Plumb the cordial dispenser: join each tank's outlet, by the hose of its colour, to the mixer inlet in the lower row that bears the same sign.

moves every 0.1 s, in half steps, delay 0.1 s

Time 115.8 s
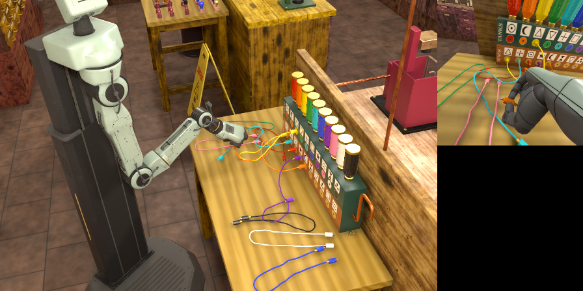C538 R501816665503591541599504484001t522540629i525568631m508554576r487551568e404795594

R540458494495534498500
R543462494494534497500
R545464495494534497500
R547466494493534499500
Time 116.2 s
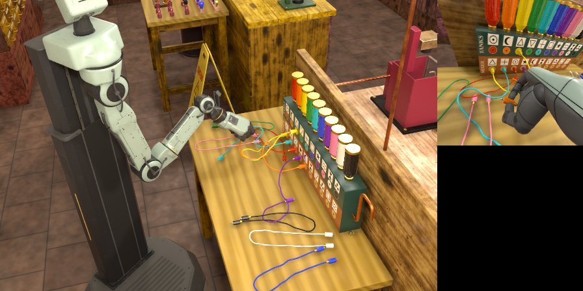C538 R510807664515592535591501458001t523540629i525568631m508554576r487551568e413793602

R547470494493534499500
R550472495493534499500
R553474496493534499500
R553478496493534499500
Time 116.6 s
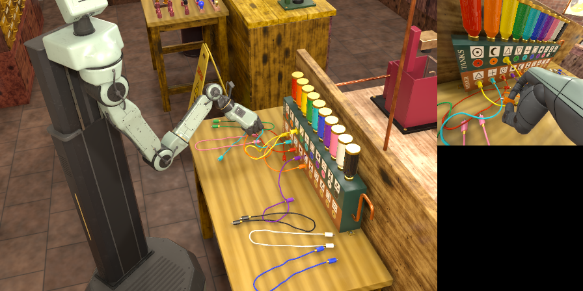C538 R521800662524594526577498436001t523540629i525568631m508554576r487551568e424788613

R554482497493534499500
R556486498494534501500
R556490498494534501500
R557496500494534501500
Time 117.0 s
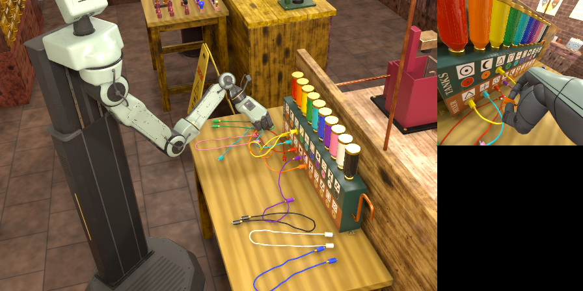C538 R534796661529595514557495418001t523540629i525568631m508554576r487551568e437779624

R555502504494532501500
R549506505495530503500
R540508505497530502500
R530510504497528502500
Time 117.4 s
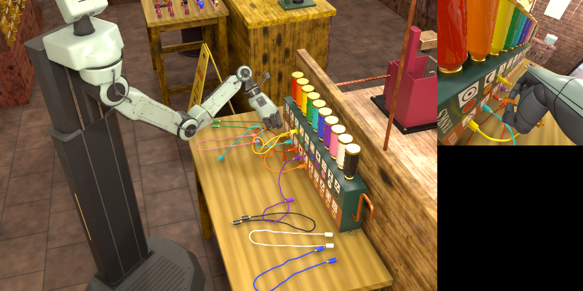C538 R546796661529596502535492407001t523541629i525568631m508554576r487551568e450767633

R523510503497522502500
R515508503497516502500
R507504501498510501500
hold
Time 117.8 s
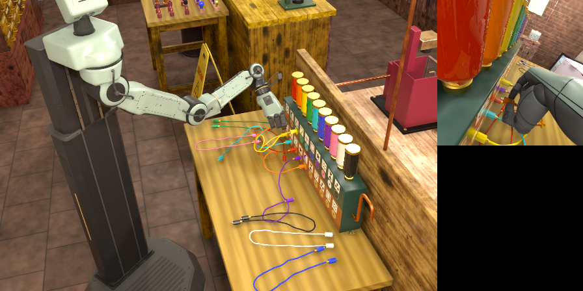C538 R551798661528596494518489402001t523541629i525568631m508554576r487551568e459754640

R500500500
hold
hold
hold
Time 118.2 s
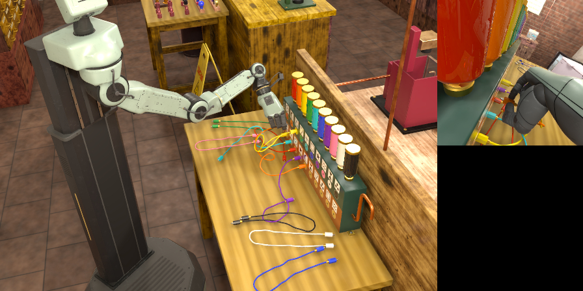C538 R551798661528596494516489402001t523541629i525568631m508554576r487551568e460753640

hold
hold
R508496502499502503500
R518494504498502505500
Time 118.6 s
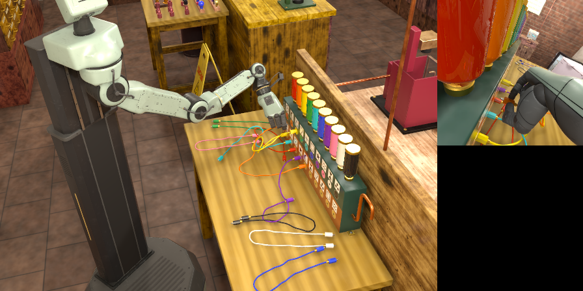C538 R551799662528596494516489402001t523541629i525568631m508554576r487551568e460753640

R518494504
R510498501
R507500501
R506500503
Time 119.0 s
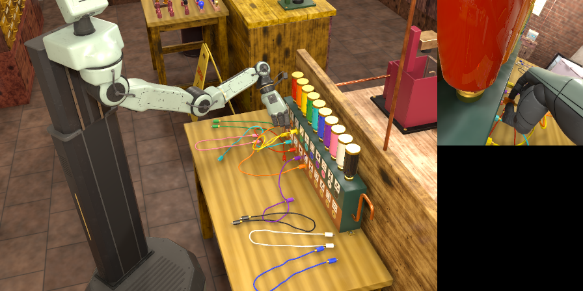C538 R555798662525597493515489402001t523541629i525568631m508554576r487551568e464747642

R506498503501502497500
R505498502502502495500
R505500502503502494500
R508500502503502494500
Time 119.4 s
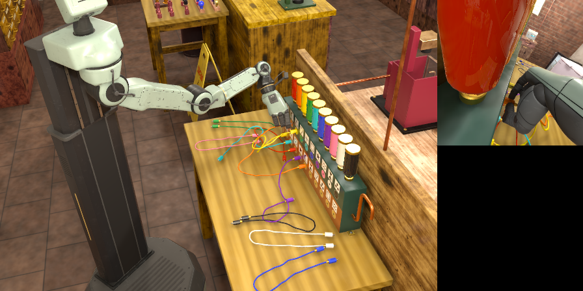C538 R556798662527596493514489402001t522541629i525568631m508554576r487551568e464746643

R508498502502502495500
R509498504500502496500
R514498504500502496500
R516498505502502495500
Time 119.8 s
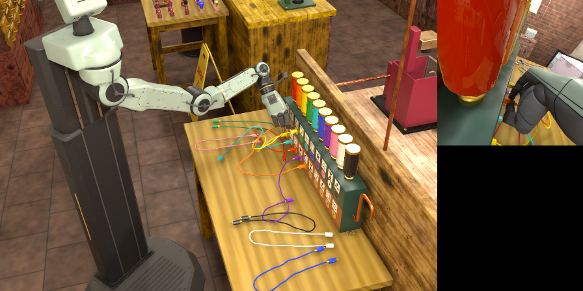C538 R556798663530595493512489401001t521541629i524568631m508554576r487551568e464746643

R517498506
R520498507501500497500
R519498505501500497500
hold
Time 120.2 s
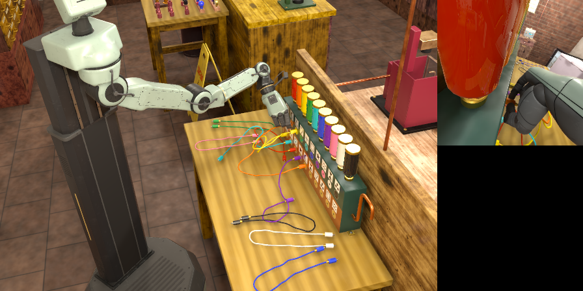C538 R557798663533594493511489401001t520541629i524568631m508554576r487551568e465744643

hold
R504500503
R497500499t504517492i504483490
R497500499t501506497i501494497
